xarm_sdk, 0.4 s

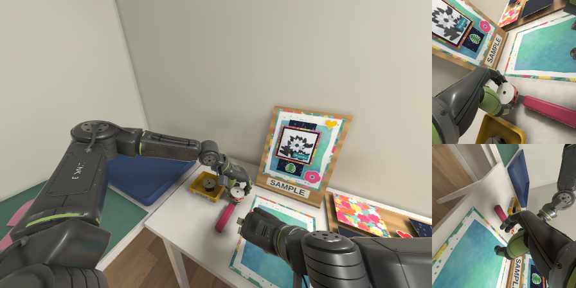R 343 41 75, 49 -3 -87, 7 100 0, 42, tips 15 18 125, 24 75 126, 6 75 125, -10 41 66, -21 39 59. L 484 151 42, 1 0 -100, -65 76 -1, 47, tips 15 -14 124, 24 -77 126, 7 -76 125, -10 -43 56, -22 -42 51. Base. Camera 102 43 494, 76 40 -51, 47 -88 0
right.set_servo_cartesian([342.8, 40.9, 75.0, 179.9, 29.4, 175.8])
right.set_gripper_position(375)
right.move_thumb(15.3, 18.0, 124.5)
right.move_index(23.9, 75.2, 125.5)
right.move_middle(6.2, 75.4, 125.1)
right.move_ring(-10.0, 40.7, 65.7)
right.move_little(-21.2, 39.4, 59.4)
left.set_servo_cartesian([484.3, 150.9, 42.2, -179.3, 0.5, -139.3])
left.set_gripper_position(420)
left.move_thumb(15.1, -14.5, 124.4)
left.move_index(24.1, -77.4, 125.7)
left.move_middle(6.7, -76.3, 125.4)
left.move_ring(-10.1, -42.6, 55.7)
left.move_little(-21.8, -41.6, 50.8)
base.move(0.0, 0.0, 0.0)

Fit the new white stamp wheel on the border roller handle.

right.set_servo_cartesian([342.7, 40.9, 74.9, 179.9, 29.4, 175.8])
right.set_gripper_position(379)
right.move_thumb(14.6, 17.7, 124.7)
right.move_index(23.9, 76.0, 125.7)
right.move_middle(6.1, 75.5, 125.1)
right.move_ring(-10.0, 40.6, 65.3)
right.move_little(-20.9, 39.4, 59.3)
left.set_servo_cartesian([484.5, 151.0, 30.3, -179.3, 0.5, -139.3])
left.set_gripper_position(291)
left.move_thumb(16.0, -26.1, 122.6)
left.move_index(23.5, -71.4, 125.1)
left.move_middle(6.6, -70.8, 124.1)
left.move_ring(-10.6, -42.2, 55.8)
left.move_little(-21.4, -41.6, 50.8)
base.move(-0.2, -0.1, 0.0)
